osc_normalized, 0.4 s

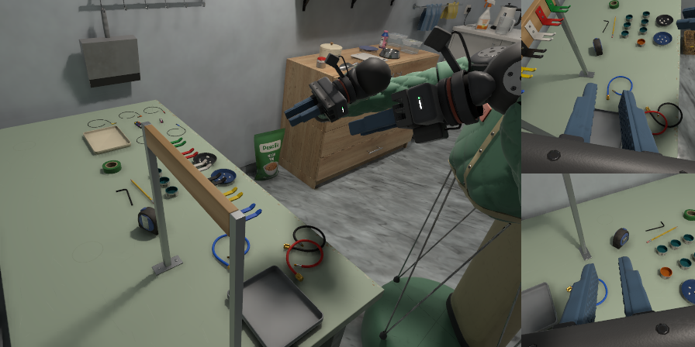R 685 171 354, 83 31 -46, 42 -89 17, 22. L 567 426 462, 74 -37 -56, -60 -73 -31, 24. Camera 667 926 687, 9 -83 -55, -99 -15 5

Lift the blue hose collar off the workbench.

[0.092, 0.415, -0.463, 0.047, 0.195, -0.475, 0.59, 0.007, -0.001, -0.003, 0.000, 0.000, 0.000, 0.57]
